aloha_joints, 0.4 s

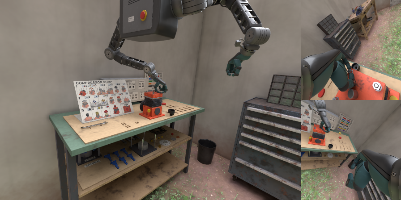R joints 116 -3 133 133 101 80 5, 295 -379 382, 0 1 -100, 65 76 0, 7, tips 17 31 106, 18 62 107, 7 44 74, -10 40 66. L joints -3 53 -59 126 0 -47 39, 265 112 197, -2 0 -100, -79 61 1, 6, tips 18 -32 107, 18 -62 108, 7 -44 74, -10 -40 66. Torso joints 699. Base. Camera -588 -672 425, 67 70 -24, 73 -68 6
[-0.047, 0.923, -1.035, 2.206, 0.005, -0.813, 0.679, 0.06, 0.018, -0.032, 0.107, 0.018, -0.062, 0.108, 0.007, -0.044, 0.074, -0.010, -0.040, 0.066, 2.030, -0.048, 2.319, 2.320, 1.767, 1.389, 0.096, 0.07, 0.017, 0.031, 0.106, 0.018, 0.062, 0.107, 0.007, 0.044, 0.074, -0.010, 0.040, 0.066, 0.699, 0.000, 0.000, 0.000]

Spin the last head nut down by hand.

[-0.350, 0.519, -0.851, 2.166, -0.565, -1.332, 1.281, 0.07, 0.018, -0.032, 0.107, 0.018, -0.062, 0.107, 0.007, -0.044, 0.074, -0.010, -0.040, 0.065, 2.031, -0.049, 2.318, 2.320, 1.767, 1.389, 0.097, 0.06, 0.017, 0.031, 0.106, 0.018, 0.062, 0.107, 0.007, 0.044, 0.073, -0.010, 0.040, 0.066, 0.699, 0.000, 0.000, 0.000]
